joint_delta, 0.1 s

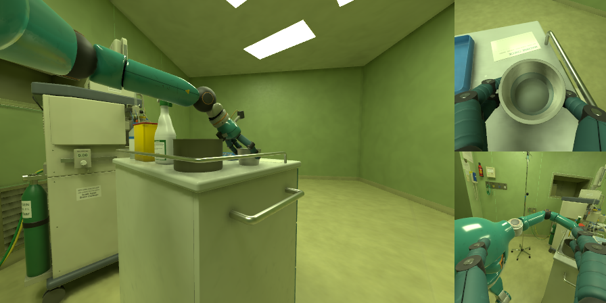R joints 86 31 6 100 131 -91 61, 366 -50 1258, -52 85 -7, 84 52 14, 126, tips 0 -75 146, 12 74 147, -12 74 147. L joints 99 99 -82 95 -84 34 -86, 641 433 959, 69 -16 -70, -28 -96 -6, 73, tips 0 48 145, 12 -43 146, -12 -40 146. Torso joints 403. Camera 164 64 999, 71 70 -5, 70 -71 0

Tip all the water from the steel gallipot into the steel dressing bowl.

L503501503500502506499484t500487500i500509500m500509500
